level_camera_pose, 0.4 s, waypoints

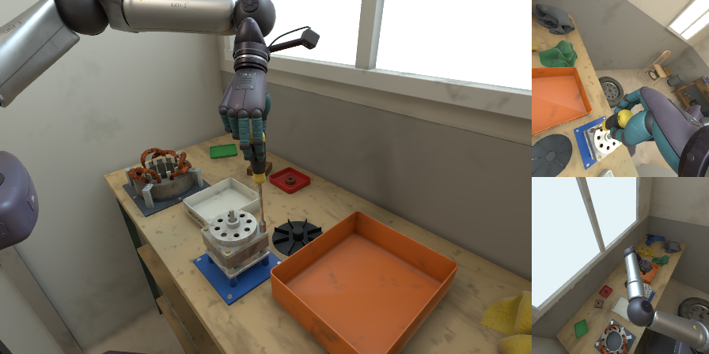R -26 236 493, 2 100 1, -21 2 -98, 26, tips 15 25 124, 24 65 125, 7 67 125, -10 43 56, -22 42 51. Base. Camera 1360, -3 51 86, 100 5 0
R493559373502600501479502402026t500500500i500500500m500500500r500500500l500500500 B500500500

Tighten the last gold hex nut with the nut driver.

R493559373500600500439501421010t502521494i499491497m500489496
